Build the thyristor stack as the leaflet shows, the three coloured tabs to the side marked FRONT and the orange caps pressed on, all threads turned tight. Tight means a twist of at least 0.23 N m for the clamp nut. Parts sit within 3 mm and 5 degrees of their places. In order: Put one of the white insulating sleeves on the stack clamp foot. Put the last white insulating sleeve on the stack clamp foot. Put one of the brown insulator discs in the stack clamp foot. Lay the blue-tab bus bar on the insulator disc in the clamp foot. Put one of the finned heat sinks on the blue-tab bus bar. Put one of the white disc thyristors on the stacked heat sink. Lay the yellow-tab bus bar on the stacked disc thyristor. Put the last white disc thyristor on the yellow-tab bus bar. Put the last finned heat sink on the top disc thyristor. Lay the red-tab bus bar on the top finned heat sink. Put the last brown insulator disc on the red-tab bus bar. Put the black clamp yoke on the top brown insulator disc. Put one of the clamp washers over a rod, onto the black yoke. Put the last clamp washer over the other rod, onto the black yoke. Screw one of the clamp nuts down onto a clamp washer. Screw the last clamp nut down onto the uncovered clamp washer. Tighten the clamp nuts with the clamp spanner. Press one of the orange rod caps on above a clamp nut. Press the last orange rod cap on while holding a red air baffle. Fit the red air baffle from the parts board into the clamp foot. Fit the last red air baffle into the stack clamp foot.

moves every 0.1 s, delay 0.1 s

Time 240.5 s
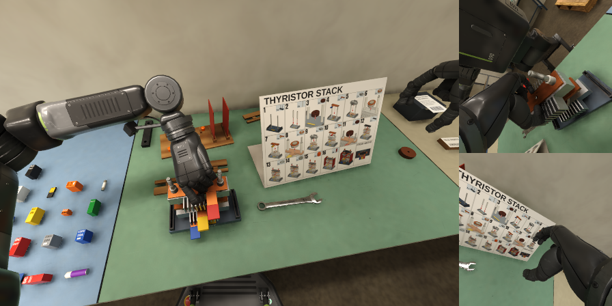C552 R603559323500600500500500600069t515504624i524589625m507589625r490540566l478539559e640545237 L487597298533594499487506599019t517475606i517429608m507455563r490457556l478458551e400554296 E500548

Lt500503501i500498500
Lt499506501i499495499m500500501r500500501l500500501
Lt498508501i499495499m500501505r500502504l500502504
Lt497509501i499496500m500500506r500501504l500501503
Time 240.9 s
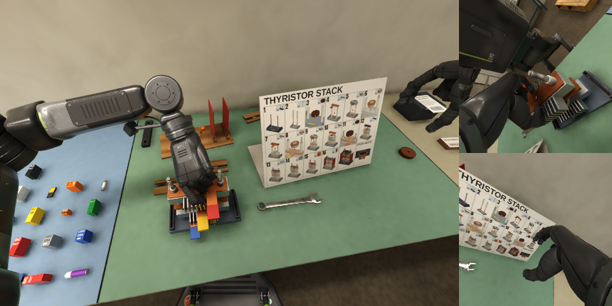C552 R603559323500600500501500600069t515504624i524589625m507589625r490540566l478539559e639545237 L487597298533594499487506599024t517479606i516425608m507455564r490457556l478458551e400554296 E500548

Lt498507500m500500506r500502507l501501504
L499499500t500506500m500500506
L498493500m500501505r500500504l501502504
L497486500r500500502
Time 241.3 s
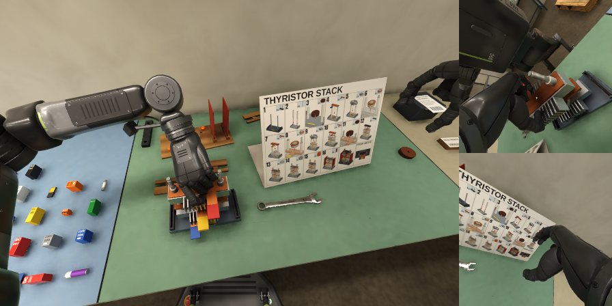C552 R603559323500600500500500600069t515504624i524589625m507589625r490540566l478539559e640545237 L487596298533594499487506599032t514486607i516422608m507456572r490460563l478460556e400554296 E500548

L495475499t501499499r500500502l501501503e497486499
L493467498t501497499e496482498
L494462498e498480499
L497462499r500500501l500500501e501481500
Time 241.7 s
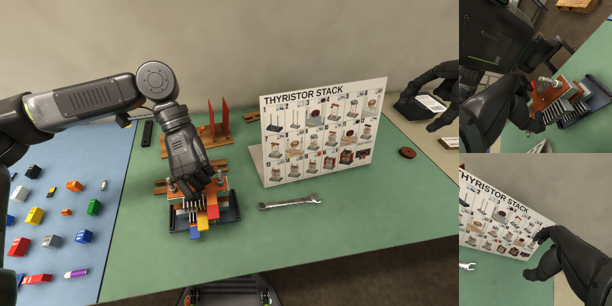C552 R603559322500600500501500600069t515504624i524589625m507589625r490540566l478539559e639545237 L485588298533594499487506599032t515486607i516422608m507457574r490459565l479461559e399549295 E500548

L499467500
L500474500
L499483499
L499488499
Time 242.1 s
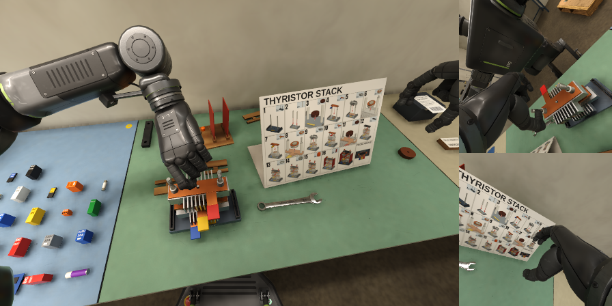C552 R603559323500600500500500600069t515504624i524589625m507589625r490540566l478539559e639545237 L485576298533594499487506599030t516484607i516422608m507457574r490459566l479461560e400543296 E500548

L499493499
hold
hold
L499499500
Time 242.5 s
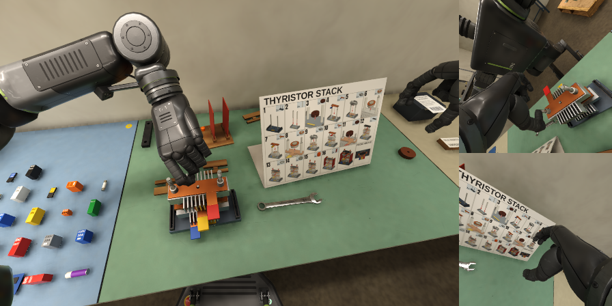C552 R603559323500600500500500600069t515504624i524589625m507589625r490540566l478539559e639545237 L485573298533594499487506599030t516484607i516422608m507457574r490459566l479461560e400543296 E500548

hold
R502502501500501500500t500501500i500499500 L494498501499498500500
R510508504500503500500 L485497503499493501500
R520516509500507500500 L474495506498488503500
R530524513500510500500 L465493509498483504500
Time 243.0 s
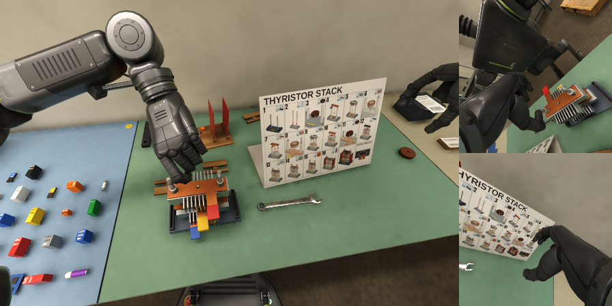C552 R607562324500600500504500600068t515505624i524588625m507589625r490540566l478539559e640545236 L480572299531595500479507597030t516484607i516422608m507457574r490459566l479461560e396543293 E500548

R537530517500512500500 L461492510497481504500e470495473
R542534519500513500500 L459492511497480504500e469496470
R543534519500514499500 L459492511496480504500e472497470
R543534519500514499500 L458491512497480504500e476497471
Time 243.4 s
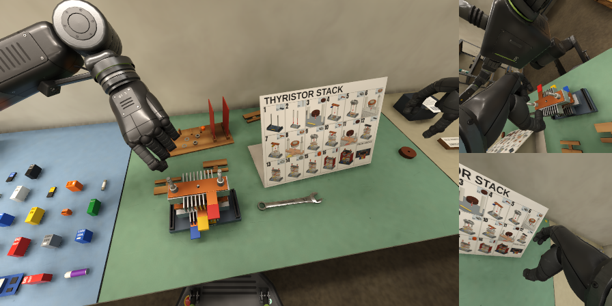C552 R622574331499600500521500598068t515505624i524588625m507589625r490540566l478539559e640546235 L465569304526597503454509588030t516484607i516422608m507457574r490459566l479461560e385541282 E500548

R542534519501514499500 L459491512497480504500
R543535520501514500500 L458492511497480504500
R543535520501514500500 L458493511496480504500
R543534520500514499500 L459492512497480504500
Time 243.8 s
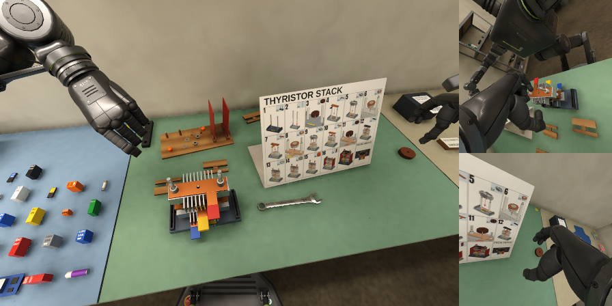C552 R637587338499600500536500593068t515505624i524588625m507589625r490540566l478539559e640547237 L452567308521598505435510575030t516484607i516422608m507457574r490459566l479461560e379541274 E500548

R543534520500514499500 L459492512497480505500
R543535520500514499500 L459491512497480505500
R543535520501514500500 L459491511497480504500
R543535521501514499500 L459492512497480504500e491496482
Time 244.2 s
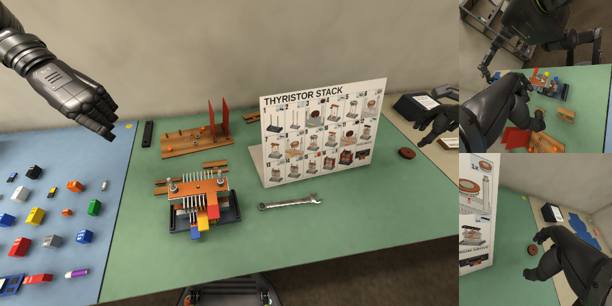C552 R654600345500600499553501585068t515505624i524588625m507589625r490540566l478539559e639549244 L436564313514599505417508555030t516484607i516422608m507457574r490459566l479461560e374541266 E500548

R543534520501513499500 L459492512497480504500
R541534520501513499500 L458492512497480505500
R535532516501511500500 L459492511497480505500
R523529512500508500500 L459492511497480504500
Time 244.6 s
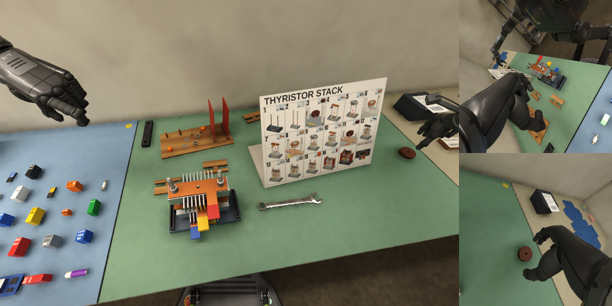C552 R672615353500600500568500574068t515505624i524588625m507589625r490540566l478539559e633555260 L418561318506600504404505527030t516484607i516422608m507457574r490459566l479461560e371540259 E500548

R513524507500505499500 L462492511497481504500
R505518504 L466493509497483504500
R501511501 L474495507498487503500
R500505499501500500500 L482496504499491502500
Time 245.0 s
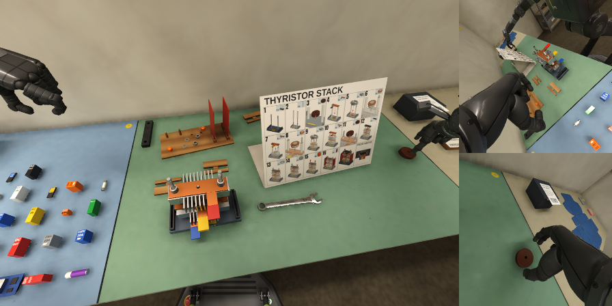C552 R676623355500600500571500571068t515505624i524588625m507589625r490540566l478539559e630559266 L405559322501600500400501505030t516484607i516422608m507457574r490459566l479461560e370540257 E500548

R499501499 L489497502500495501500
L495498500500498501500
L498499500
hold
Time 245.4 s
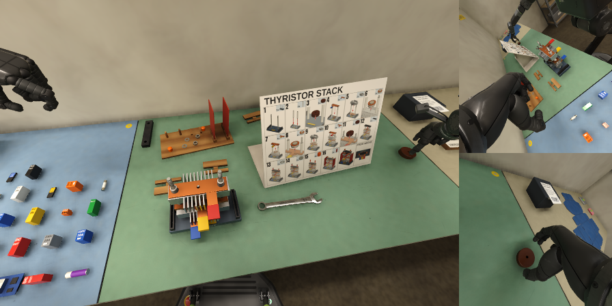C552 R675624355500600500571500571068t515505624i524588625m507589625r490540566l478539559e631559266 L402558322500600500400500500030t516484607i516422608m507457574r490459566l479461560e370540257 E500548

hold
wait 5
R500497499 L500499499
R499497498
hold
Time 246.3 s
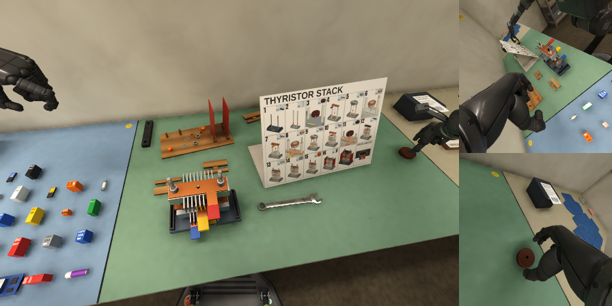C552 R675623355500600500571500571068t515505624i524588625m507589625r490540566l478539559e631559265 L402558323500600500400500500030t516484607i516422608m507457574r490459566l479461560e370540257 E500548

hold
R500499499
hold
R500503499e500498504
R500510499
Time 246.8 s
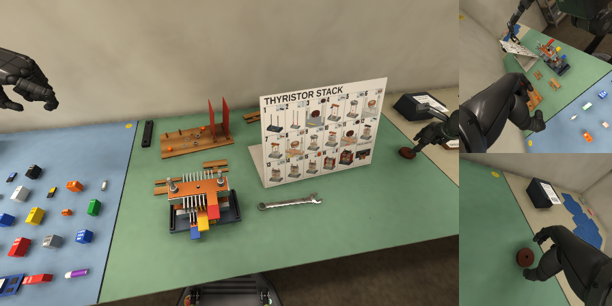C552 R675624355500600500571500571068t515505624i524588625m507589625r490540566l478539559e631558265 L402558323500600500400500500030t516484607i516422608m507457574r490459566l479461560e370540257 E500548

R500517499
R499520499
R499518499
R500513499
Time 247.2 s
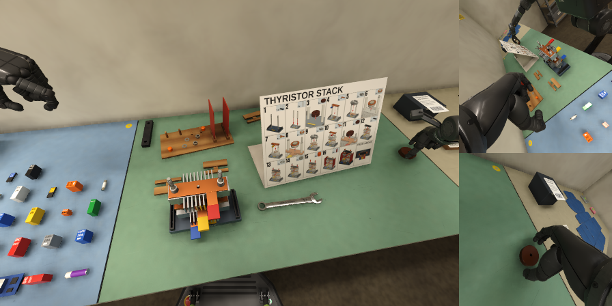C552 R675631355500600500571500571068t515505624i524588625m507589625r490540566l478539559e629561267 L402558323500600500400500500030t516484607i516422608m507457574r490459566l479461560e370540257 E500548

R500508499
hold
R499500500500500500500
hold
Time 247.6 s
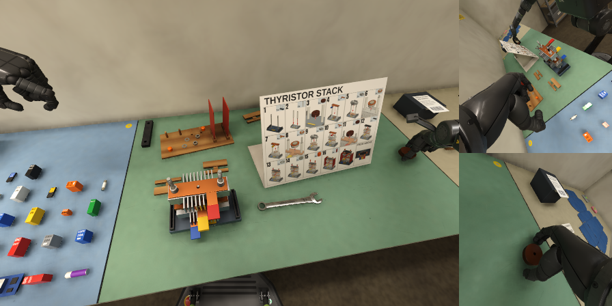C552 R675633355500600500571500571068t515505624i524588625m507589625r490540566l478539559e629562268 L402558323500600500400500500030t516484607i516422608m507457574r490459566l479461560e370540257 E500548

Rt500506500i500494500m500495500
hold
Ri500494500m500495500
Rt500505500i500495500m500495500
Ri500495500m500495500
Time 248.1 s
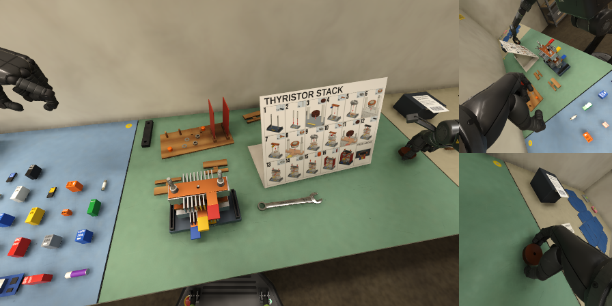C552 R675633355500600500571500571057t516511624i524582625m507584626r490540566l478539559e629562268 L402558323500600500400500500030t516484607i516422608m507457574r490459566l479461560e370540257 E500548

Rt499504500i500495500m500495500
Rt499504500i500495500m500495500
Rt500504500i500495500m500495500
Rt500499500i500499500m500494500
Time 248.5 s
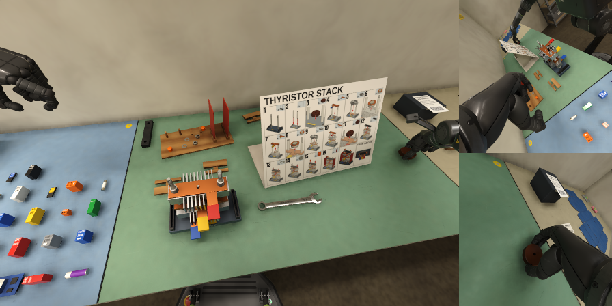C552 R675633355500600500571500571047t515515624i524576625m507577626r490540566l478539559e629562268 L402558323500600500400500500030t516484607i516422608m507457574r490459566l479461560e370540257 E500548

Rt500502500m500499499
Rt501509499i499497500m500497499r500500499l501500499
Rt501516498i499494499m499496498r500500497l501500497
Ri499493499m499494498
Rt501515498i499492499m500492498r500500497
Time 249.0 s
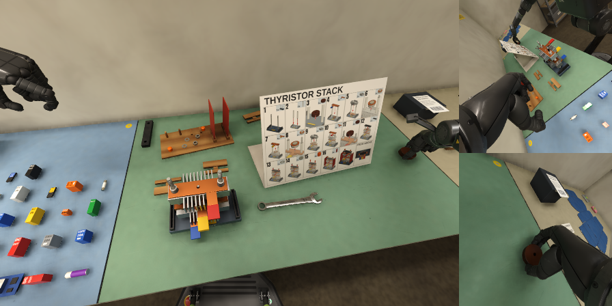C552 R675633355500600500571500571045t515516624i524576625m506577625r490540564l479539557e629562268 L402558323500600500400500500030t516484607i516422608m507457574r490459566l479461560e370540257 E500548

R500495499r500500497l500500498
R500489499l500501498
R500481499r500500497l501501498
R499475500r500500497l500501498
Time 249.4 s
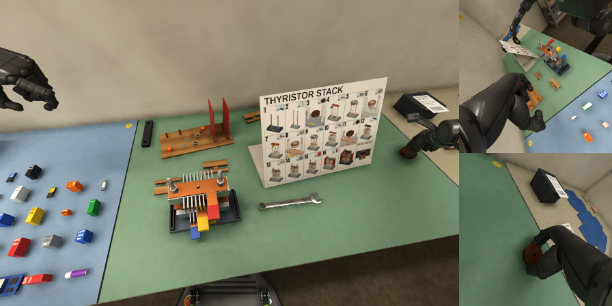C552 R675631355500600500571500571044t515516624i523575625m507576625r491540561l479540555e629561267 L402558323500600500400500500030t516484607i516422608m507457574r490459566l479461560e370540257 E500548

R499474499
R499478499t500515498r499501497l500500498
R500486499
R500492499
